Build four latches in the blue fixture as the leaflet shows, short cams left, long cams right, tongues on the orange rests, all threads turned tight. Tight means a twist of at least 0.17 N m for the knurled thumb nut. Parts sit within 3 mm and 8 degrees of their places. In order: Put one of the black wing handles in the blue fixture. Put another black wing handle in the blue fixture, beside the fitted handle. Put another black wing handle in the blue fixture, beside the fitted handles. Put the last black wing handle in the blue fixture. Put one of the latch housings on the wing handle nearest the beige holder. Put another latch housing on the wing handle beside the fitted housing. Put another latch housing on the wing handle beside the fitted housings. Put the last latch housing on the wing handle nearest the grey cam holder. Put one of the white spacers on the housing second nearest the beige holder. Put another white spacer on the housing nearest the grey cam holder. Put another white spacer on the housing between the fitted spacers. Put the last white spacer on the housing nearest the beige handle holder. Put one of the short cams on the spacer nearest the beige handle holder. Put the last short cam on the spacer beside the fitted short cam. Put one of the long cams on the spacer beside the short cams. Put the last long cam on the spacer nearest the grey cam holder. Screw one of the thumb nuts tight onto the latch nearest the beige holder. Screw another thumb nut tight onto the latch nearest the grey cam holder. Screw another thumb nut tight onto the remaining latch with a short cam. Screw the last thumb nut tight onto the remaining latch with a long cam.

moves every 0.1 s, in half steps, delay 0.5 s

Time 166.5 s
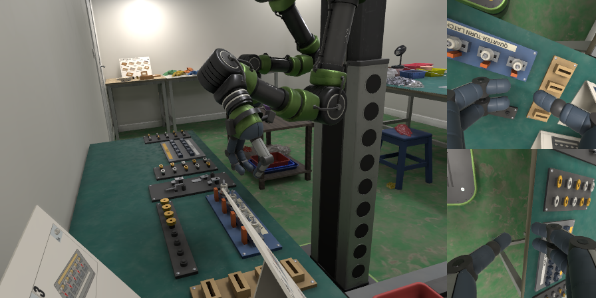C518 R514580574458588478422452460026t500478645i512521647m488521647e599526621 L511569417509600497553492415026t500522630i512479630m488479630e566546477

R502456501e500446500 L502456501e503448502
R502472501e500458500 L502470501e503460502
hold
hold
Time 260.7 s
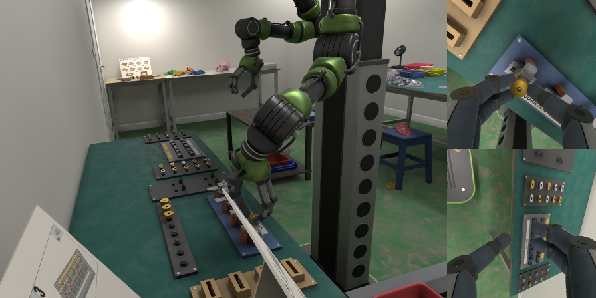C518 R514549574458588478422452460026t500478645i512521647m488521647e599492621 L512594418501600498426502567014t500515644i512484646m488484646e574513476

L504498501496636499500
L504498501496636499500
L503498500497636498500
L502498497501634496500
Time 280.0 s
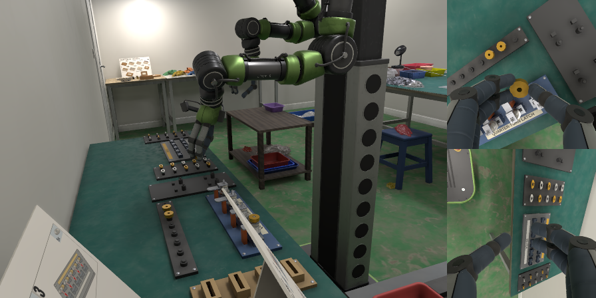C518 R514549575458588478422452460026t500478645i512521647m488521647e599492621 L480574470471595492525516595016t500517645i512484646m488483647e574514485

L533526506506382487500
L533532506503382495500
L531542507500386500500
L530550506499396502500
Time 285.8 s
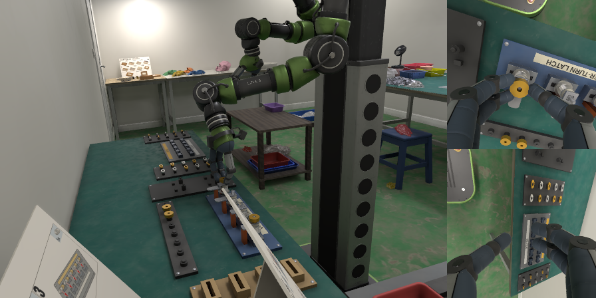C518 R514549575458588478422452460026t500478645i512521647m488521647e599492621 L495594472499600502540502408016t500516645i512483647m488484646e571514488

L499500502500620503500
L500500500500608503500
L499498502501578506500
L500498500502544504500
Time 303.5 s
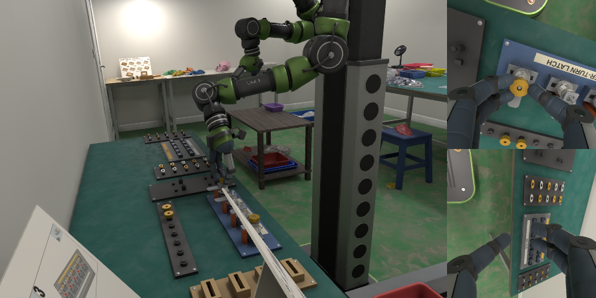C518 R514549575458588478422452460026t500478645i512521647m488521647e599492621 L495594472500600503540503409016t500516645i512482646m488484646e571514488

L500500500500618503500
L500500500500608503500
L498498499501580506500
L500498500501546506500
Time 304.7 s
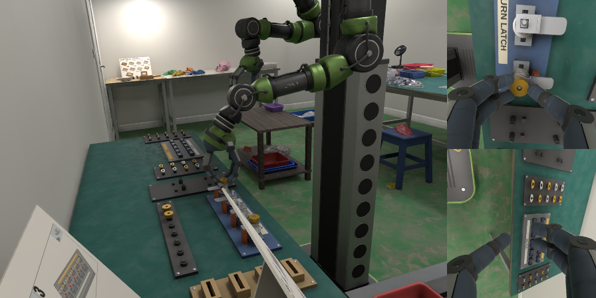C518 R514549575458588478422452460026t500478645i512521647m488521647e599492621 L494594472501600500404501472016t500516645i512482646m488484646e592514489

L501498498500400500500t500503500i500496500m500497500
L501498498498380499500i500497500
L500500497497366500500i500499500
L500498497497360500500i500501500
L501498498497358500500
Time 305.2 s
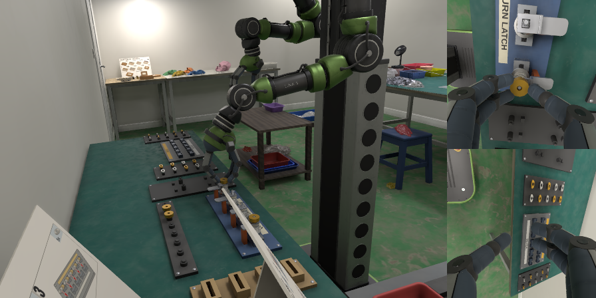C518 R514549575458588478422452460026t500478645i512521647m488521647e599492621 L494594472502600501406502466018t500517645i512482646m488483647e592514489

L503498500498356499500t500501500m500499500
L503498500498356499500t500502500i500499500m500498500
L503500502501356498500i500499500
L503500502501358498500
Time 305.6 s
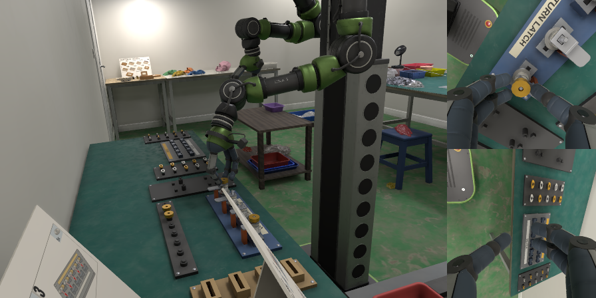C518 R514549575458588478422452460026t500478645i512521647m488521647e599492621 L495594472502600503444503417024t500520645i512478646m488481647e587514488

L505500503502358501500
L505498503504358508500
L505498503506356516500
L505498503507356515500
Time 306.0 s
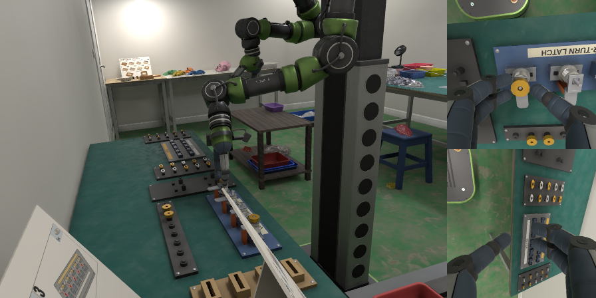C518 R514549575458588478422452460026t500478645i512521647m488521647e599492621 L495594472499600502525502403024t500521645i512479646m488480647e574514488

L505500503509358509500
L500498503511358498500
L499498502512358486500
L497498500510358485500
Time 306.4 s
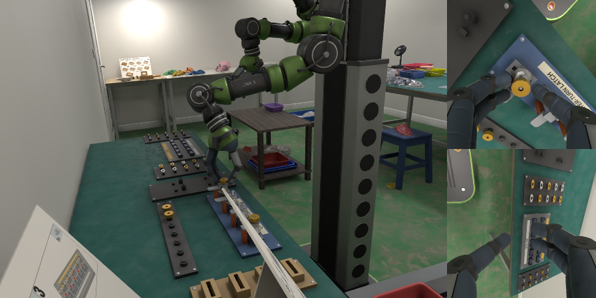C518 R514549575458588478422452460026t500478645i512521647m488521647e599492621 L495594472495600500588504453027t500522645i512479646m488479647e565513486

L497498500508358489500
L499500502506358495500
L500498503504358498500
L502498501503356500500
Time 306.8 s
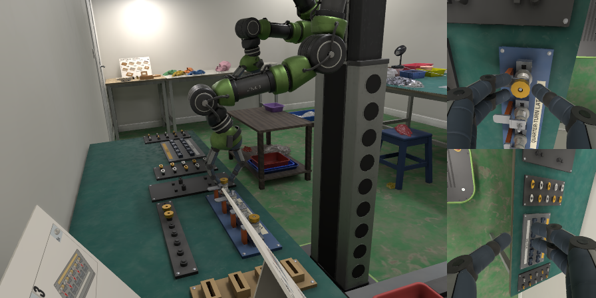C518 R514549575458588478422452460026t500478645i512521647m488521647e599492621 L495594473490599497593511535027t500522645i512479646m488479647e566513484

L502498501500356500500
L500498500499356502500
L498500499499358502500
L498500499498362503500
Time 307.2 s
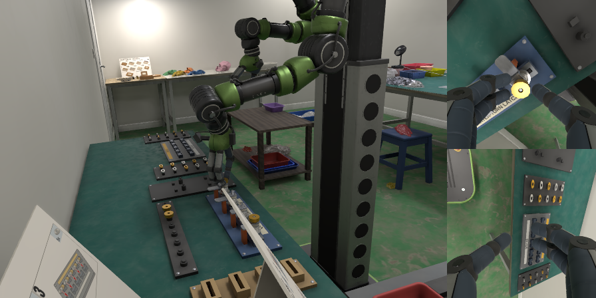C518 R514549574458588478422452460026t500478645i512521647m488521647e599492621 L494594473499600497537503593027t500522645i512479646m488479647e568513483

L500500497498368503500
L500498497498378503500
L500498497498388503500
L498498499498414503500
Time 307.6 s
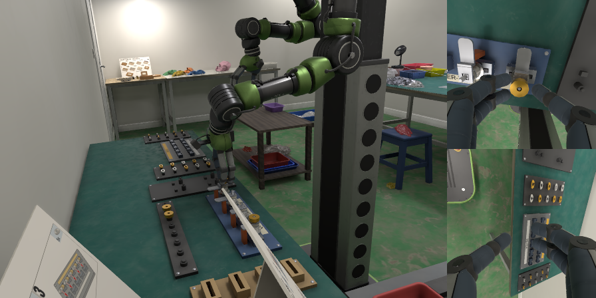C518 R514549575458588478422452460026t500478645i512521647m488521647e599492621 L494594473502600498455502589027t500522645i512479646m488479647e579514486

L497498500498448503500
hold
hold
hold
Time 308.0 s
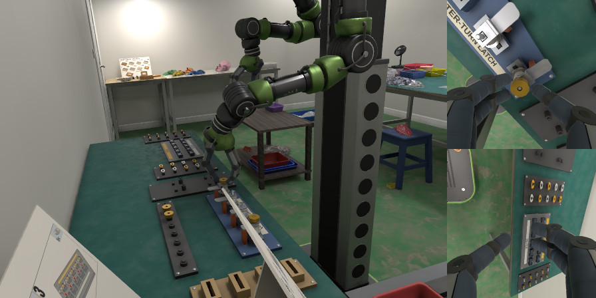C518 R514549575458588478422452460026t500478645i512521647m488521647e599492621 L494594472503600500405503531027t500522645i512479646m488479647e589514490

hold
Lt500496500i500504500m500504500
Lt500495500m500505500
Li500504500m500505500
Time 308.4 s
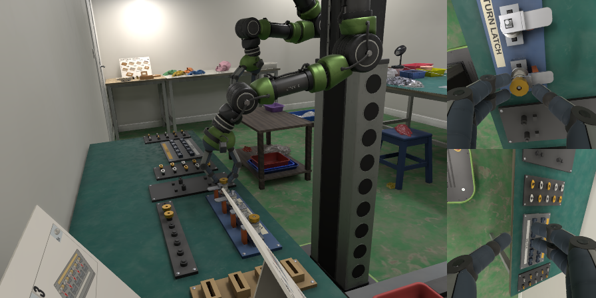C518 R514549575458588478422452460026t500478645i512521647m488521647e599492621 L494594472502600500400502493027t500522645i512479646m488479647e592514490

Lt500495500i500499500m500505500
Lt500500501m500502500
Lt500493497i500506498m500506498
Lt500486494i500512496m500512495
Lt500488495i500510497m500510496
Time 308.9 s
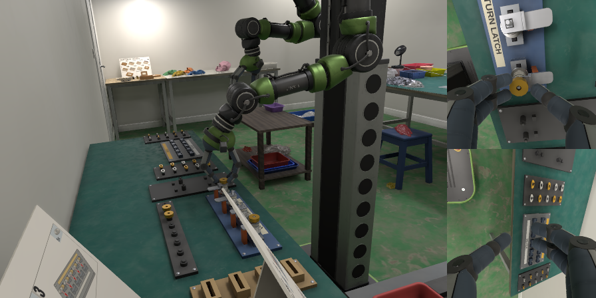C518 R514549575458588478422452460026t500478645i512521647m488521647e599492621 L494594472502600500400502493022t500519645i512481646m488481647e592514490

Lt500489495i500510497m500511496
Lt500488495i500511497m500512496
Lm500512495
Lt500487494i500511496
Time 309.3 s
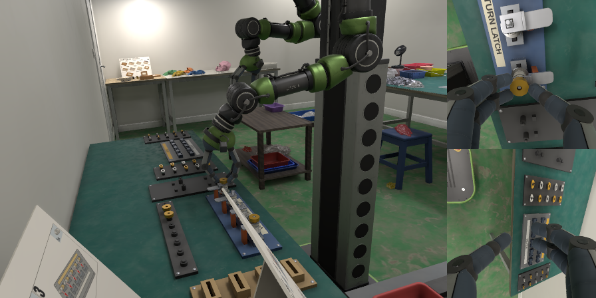C518 R514549575458588478422452460026t500478645i512521647m488521647e599492621 L494594472502600500400502493018t500517646i512481646m488483647e592514490

L502500501500506500500m500513495
L503500500500530500500i500512496
L504502501500560500500t500486494
L502502501500590500500m500513495
L500502503502610501500t500484493i500514495m500515494
L500500503502622501500t500482492i500515494m500516493
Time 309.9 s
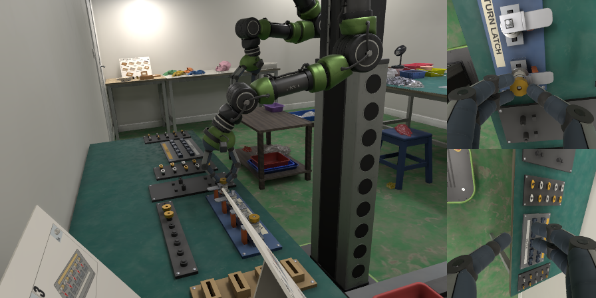C518 R514549575458588478422452460026t500478645i512521647m488521647e599492621 L494594472502600500400502493015t500515644i512483646m488484646e592514490

L500500503502630501500
L502500501502634501500
L502500501502634501500
L502500501501634498500
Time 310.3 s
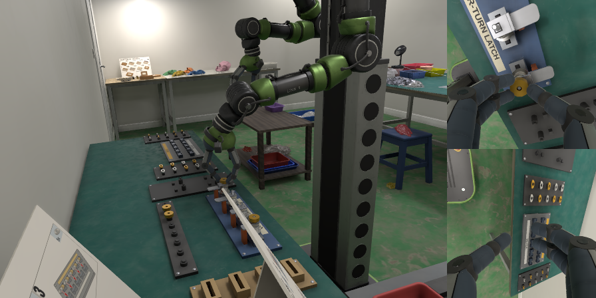C518 R514549575458588478422452460026t500478645i512521647m488521647e599492621 L494594472502600499404503528015t500515644i512483646m488484646e589514490

L503500500501634498500
L503500500501636498500
L501500498501636498500
L503500500495634504500
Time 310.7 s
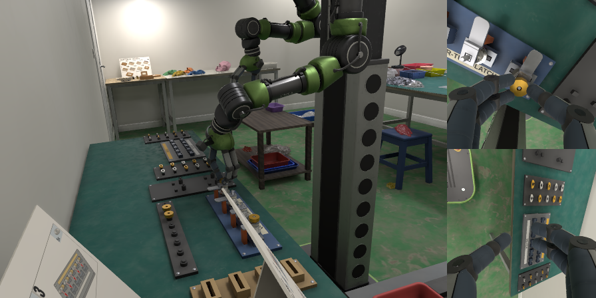C518 R514549575458588478422452460026t500478645i512521647m488521647e599492621 L495594473501600498441502581014t500515644i512483646m488484646e583514488

L504500498492634511500
L506500499490634515500
L504500498488634511500
L502500497488634504500
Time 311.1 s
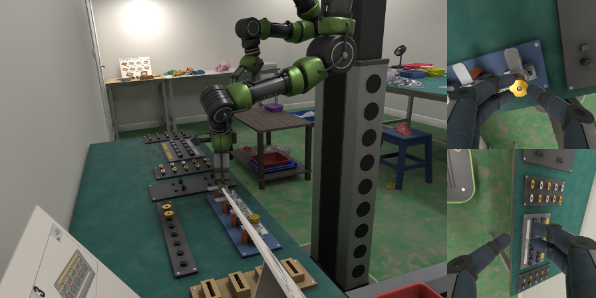C518 R514549575458588478422452460026t500478645i512521647m488521647e599492621 L495594473499600498516502599014t500515644i512483646m488484646e571514484

L501500496488634496500
L496500495491636489500
L496500495493636483500
L495500497494636484500
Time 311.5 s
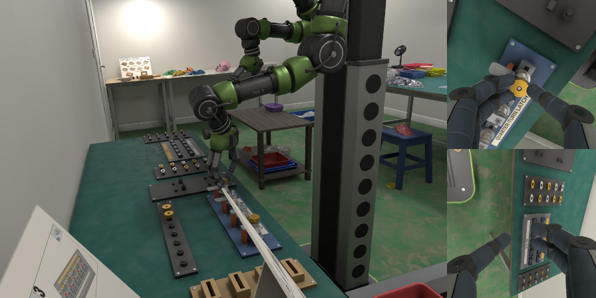C518 R514549575458588478422452460026t500478645i512521647m488521647e599492621 L495594473490600499586509550014t500515644i512483646m488484646e566513484

L498500496494636491500
L498500496497636498500
L498498496497636500500
L500500497499636502500
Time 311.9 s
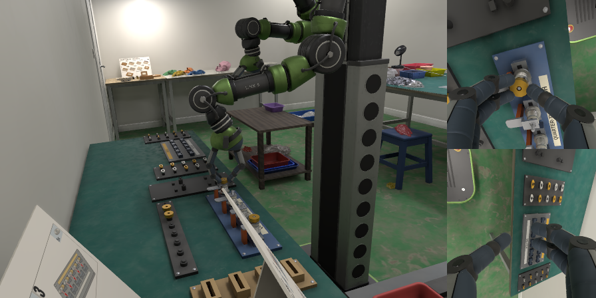C518 R514549575458588478422452460026t500478645i512521647m488521647e599492621 L495594472492600501596508474014t500515644i512483646m488484646e565513486

L498500499498636503500t500483493
L497500500498636503500
L497500500498636503500
L497500500499632504500
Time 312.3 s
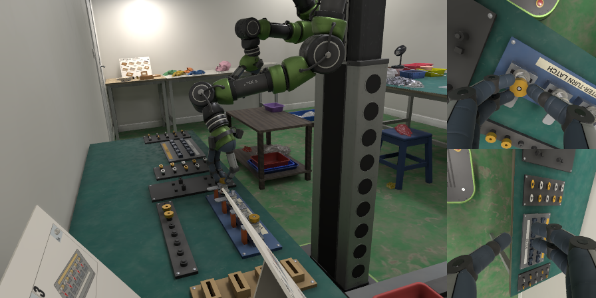C518 R514549575458588478422452460026t500478645i512521647m488521647e599492621 L495594472499600503558503419014t500515644i512483646m488484646e568513487

L497500500499628504500
L499500502499620504500
L499500502499610504500
L497498500501582506500
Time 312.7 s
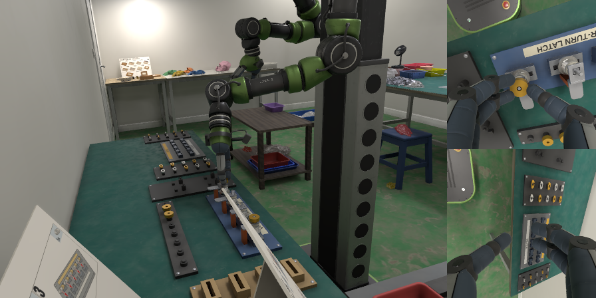C518 R514549575458588478422452460026t500478645i512521647m488521647e599492621 L495594472502600503483503402014t500515644i512483646m488484646e580514488

hold
L498500499500520503500
hold
hold
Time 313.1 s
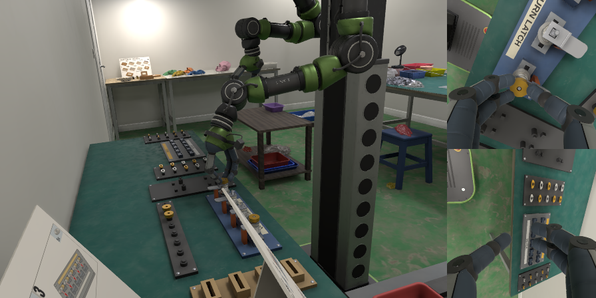C518 R514549575458588478422452460026t500478645i512521647m488521647e599492621 L495594472503600501420504440014t500515644i512483646m488484646e590514488

hold
L500500500500498500500t500488495i500510496m500511496
Lt500497499i500503499m500503499
L500500500500496500500t500501500i500499500m500499500
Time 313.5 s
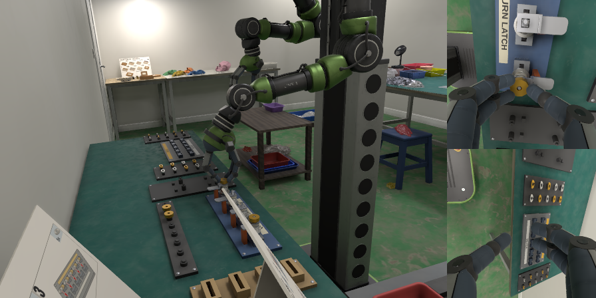C518 R514549575458588478422452460026t500478645i512521647m488521647e599492621 L494594472502600500404502472014t500515644i512483646m488484646e592514489

L501500498500492500500t500502500i500498500m500498500
L501498498500470500500t500503500i500497500m500497500
L501498498500442500500
L501498498500414500500
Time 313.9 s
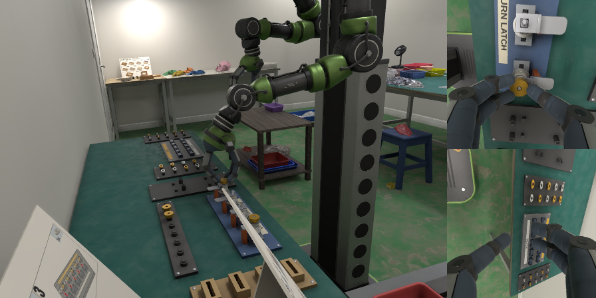C518 R514549575458588478422452460026t500478645i512521647m488521647e599492621 L494594472502600500404502472015t500515644i512483646m488484646e592514489

L501498498499396502500t500501500m500498500
L501498498499386502500t500502500
L500498497497382500500
L500498497497382500500m500499500
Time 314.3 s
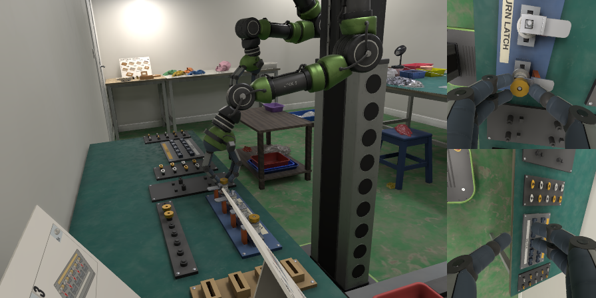C518 R514549575458588478422452460026t500478645i512521647m488521647e599492621 L494594472502600501407502462021t500519644i512480646m488481646e592514489

L500498500497384500500t500501500i500499500
L502500501498394499500t500502501m500499500
L502500501500408500500
L503500500501440498500i500499501
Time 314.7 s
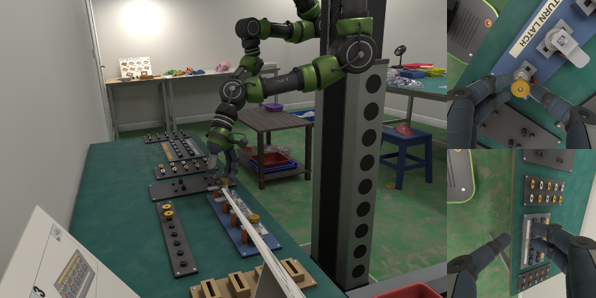C518 R514549575458588478422452460026t500478645i512521647m488521647e599492621 L495594472501600502444503417024t500520644i512479646m488480646e588514488

L501498498501468498500
hold
hold
L502500501
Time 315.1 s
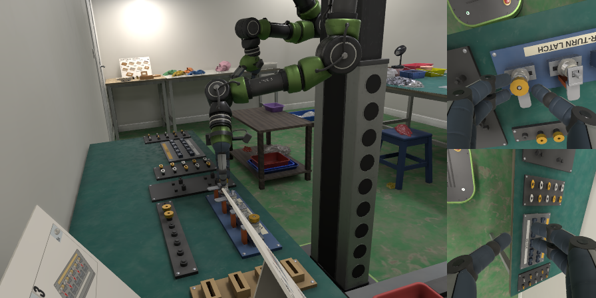C518 R514549575458588478422452460026t500478645i512521647m488521647e599492621 L495594472499600501507502400027t500522645i512479646m488479646e578514488

hold
Lt500495500i500506500m500504500
hold
Lt500495500i500506499m500504500
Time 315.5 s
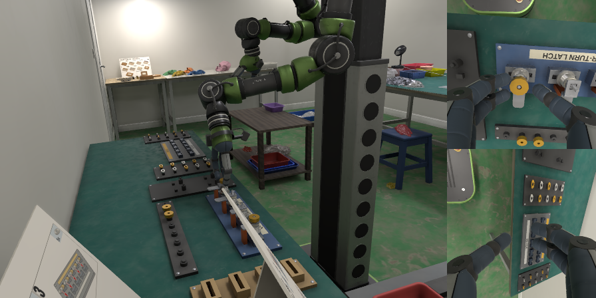C518 R514549575458588478422452460026t500478645i512521647m488521647e599492621 L495594471499600502527502404028t500523645i512478647m488478646e574514488

Lt500495500m500504500
Lt500500501i500501499m500504500
Lt500501500m500504500
Lt500495498i500504499m500502499
Lt500487494i500509497m500507497
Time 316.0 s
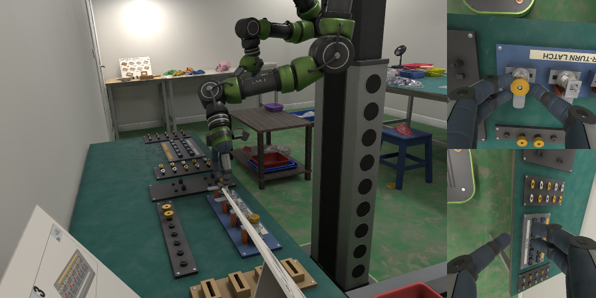C518 R514549575458588478422452460026t500478645i512521647m488521647e599492621 L495594472500600502527502404021t500519645i512481647m488481646e573514488

Lt500486495i500510497m500507497
Lt500486494i500512496m500510496
Lt500486495i500513496
Lm500511496
hold
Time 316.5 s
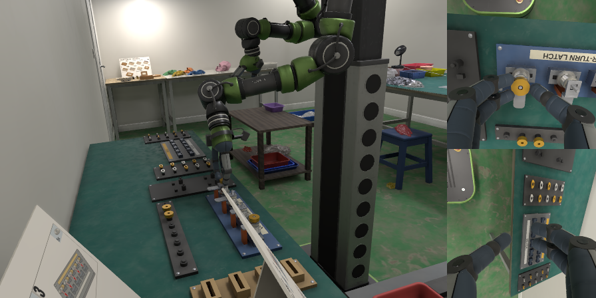C518 R514549575458588478422452460026t500478645i512521647m488521647e599492621 L495594472500600502527502404019t500519646i512482647m488484647e573514488

hold
L500500500500512500500
L500502500500532500500t500486494i500513495m500511496
L500502500500556500500t500485494m500512496
L500502500500574500500t500483493i500515494m500513495
L502502501500586500500t500483492i500517493m500513494
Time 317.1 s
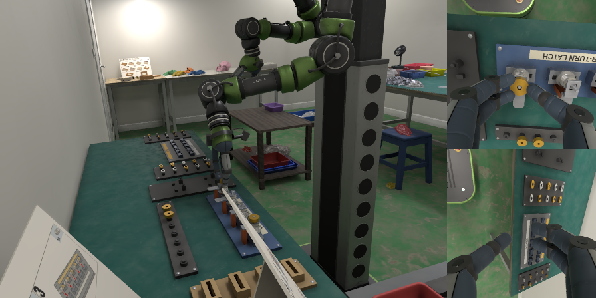C518 R514549575458588478422452460026t500478645i512521647m488521647e599492621 L495594472500600502527502404014t500515644i512483647m488485646e573514488

L502506501500592500500t500489495i500512495m500508496
L502506501500594500500i500513495m500509496
L503506500500596500500t500488495
L503506500502590501500t500487494i500514494m500510495
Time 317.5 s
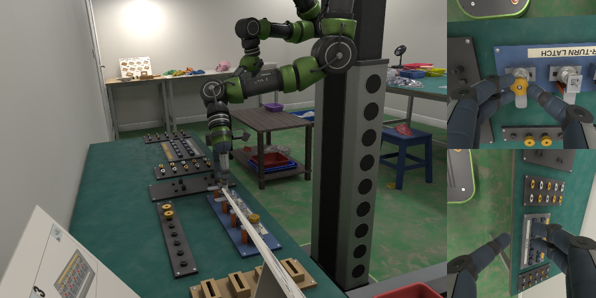C518 R514549575458588478422452460026t500478645i512521647m488521647e599492621 L495594472500600502512502401013t500515644i512483647m488486646e576514488

L503506500502582501500
L501506498499562502500
L501506498499536502500
hold
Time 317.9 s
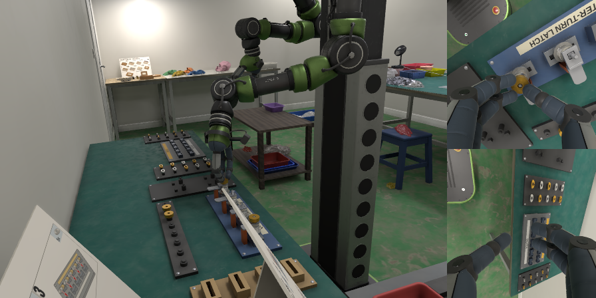C518 R514549575458588478422452460026t500478645i512521647m488521647e599492621 L494593472501600502462502407007t500510642i512485646m488488645e583514488

hold
hold
hold
L500500500500500500500
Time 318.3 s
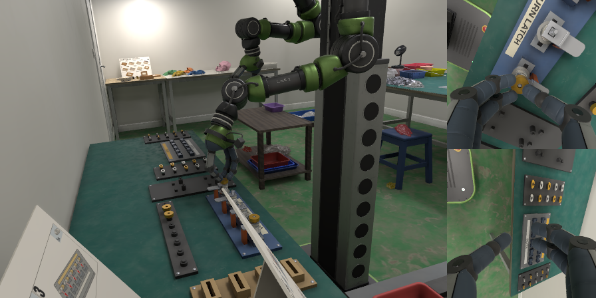C518 R514549575458588478422452460026t500478645i512521647m488521647e599492621 L494593472501600501424502435007t500510642i512485646m488488645e590514488

hold
hold
hold
hold
hold
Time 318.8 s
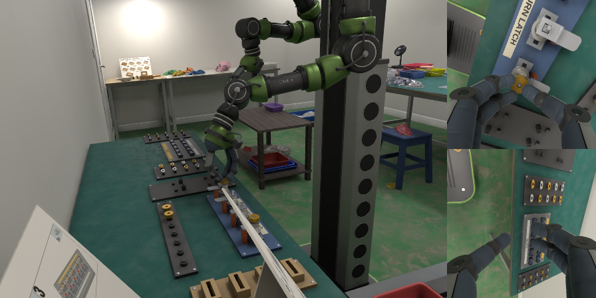C518 R514549575458588478422452460026t500478645i512521647m488521647e599492621 L494593472501600501420501440006t500509642i512484646m488488645e591514488

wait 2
L501504498500500500500
L502506497501498498500t500494498i500509497m500505498
Lt500506501i500500499m500496500
L504506498501494498500t500513504i500495501m500490502
L502506497500476500500t500515504i500494501m500489502
L502506497500454500500t500516504i500493501
L501504498500432500500t500512502i500497500m500497500
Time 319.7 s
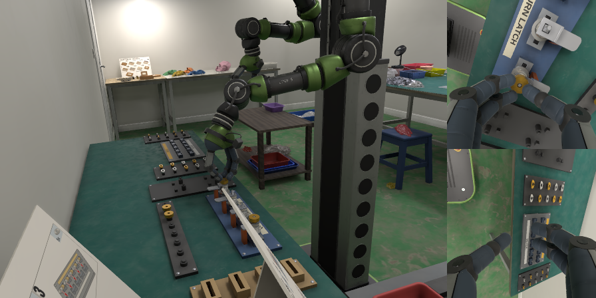C518 R514549575458588478422452460026t500478645i512521647m488521647e599492621 L494593472501600500420501440006t500510642i512484646m488488645e591514488

L500498500500420500500t500502500i500499500
L501498498500422500500t500498500
L501498498500432500500
L501498498498454499500
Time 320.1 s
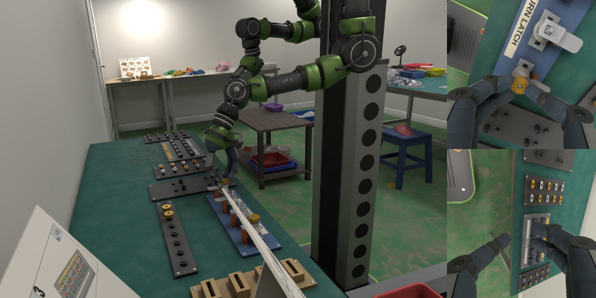C518 R514549575458588478422452460026t500478645i512521647m488521647e599492621 L494593472501600501423502436020t500517644i512481646m488481646e590514488

L500498500498476499500
hold
hold
hold
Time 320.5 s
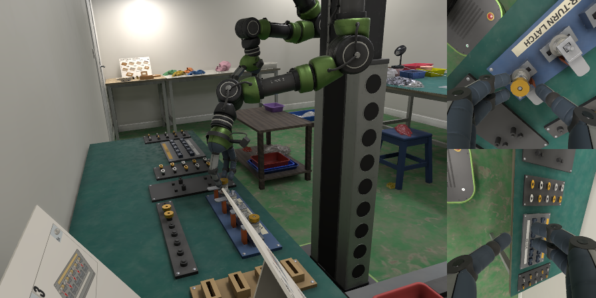C518 R514549575458588478422452460026t500478645i512521647m488521647e599492621 L495594472501600502456502410031t500526646i512478646m488478646e585514488

Lt500495499i500504500m500504500
Lt500494499
Lt500494500i500504500m500504500
Lt500496500i500505500m500505500
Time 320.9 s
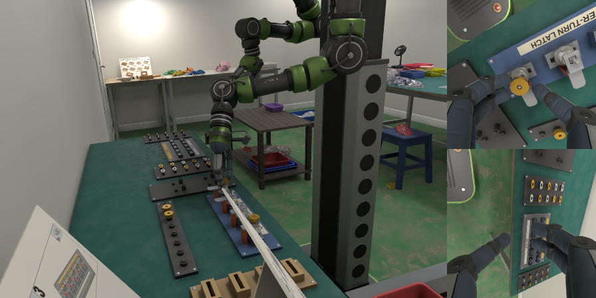C518 R514549575458588478422452460026t500478645i512521647m488521647e599492621 L494594472500600501475501403029t500524646i512478646m488478646e582514488

Lt500496500
Lt500501500i500499500m500505500
Lt500496499i500503499m500502499
Lt500488495i500510496m500508497
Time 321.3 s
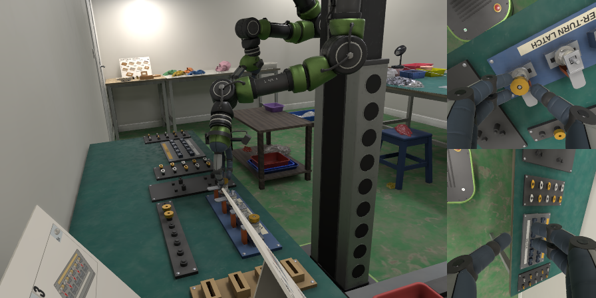C518 R514549575458588478422452460026t500478645i512521647m488521647e599492621 L494594472500600501475501403022t500519645i512481646m488481646e582514488

Lt500484494i500513496m500510496
Lt500486494i500512496
Li500512496m500510496
Lt500490496m500508497
Lt500495499i500507498m500505499
Lt500494498i500508497m500505498
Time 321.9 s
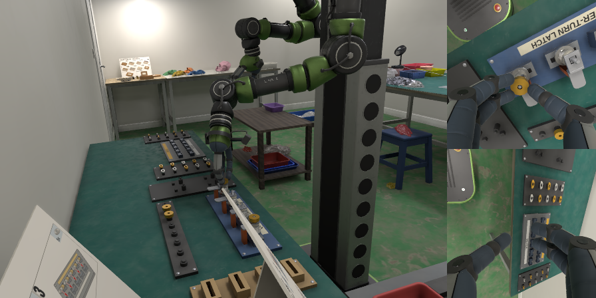C518 R514549575458588478422452460026t500478645i512521647m488521647e599492621 L494594472500600501475501403015t500516645i512483646m488485646e582514488

L503506500500502500500m500506497
L503506500501516498500t500493497i500509497
L503508500501532498500t500492497i500510497m500507497
L503508500503550500500
L502508501502560501500t500491496i500511496m500509497
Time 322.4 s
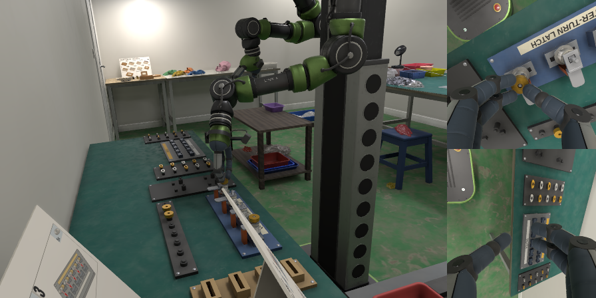C518 R514549575458588478422452460026t500478645i512521647m488521647e599492621 L494593472500600501475501403007t500510643i512485646m488488645e582514488

L502508501500566500500t500490495i500512495m500509496
L503508500500568500500
L503508500500564500500t500489495i500513495m500510496
L503508500500556500500
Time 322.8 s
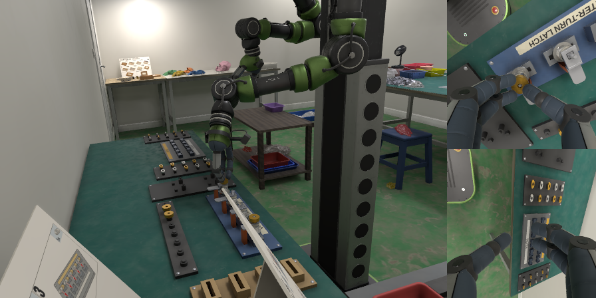C518 R514549575458588478422452460026t500478645i512521647m488521647e599492621 L494593472501600501465502406007t500510643i512485646m488488645e583514488

L503508500500538500500t500487494i500515494m500511495
hold
hold
hold
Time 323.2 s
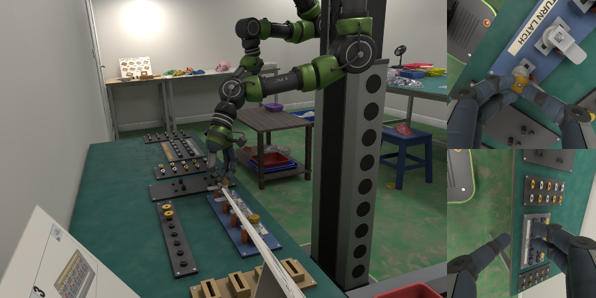C518 R514549575458588478422452460026t500478645i512521647m488521647e599492621 L494593472501600501433502426006t500509642i512484646m488489645e588514488

hold
L500500500500500500500
hold
hold
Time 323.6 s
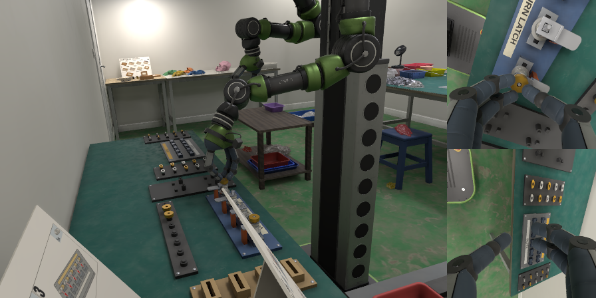C518 R514549575458588478422452460026t500478645i512521647m488521647e599492621 L494593472501600501420501440006t500509642i512484646m488489645e590514488

hold
L500500500500500500500
hold
hold
hold
